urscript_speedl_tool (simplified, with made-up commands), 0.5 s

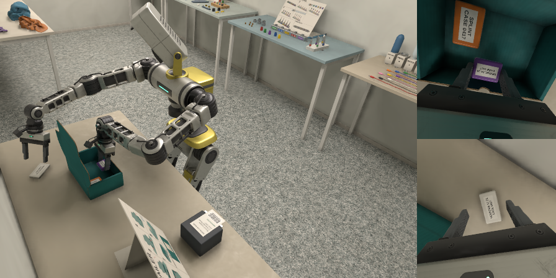R -704 943 1090, -5 94 -34, -99 0 15, 80. L -413 969 1105, -13 99 -11, -64 1 77, 55. Base. Camera 1030, 4 58 81, 100 -7 0

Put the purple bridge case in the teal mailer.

right: speedl(in_tool([0.000, 0.000, 0.000, 0.00, 0.00, 0.00]), a=5)
right: rq_move(68)
left: speedl(in_tool([-0.007, 0.001, 0.074, 0.01, -0.01, 0.00]), a=5)
left: rq_move(91)
set_base([0.000, 0.000, 0.000])
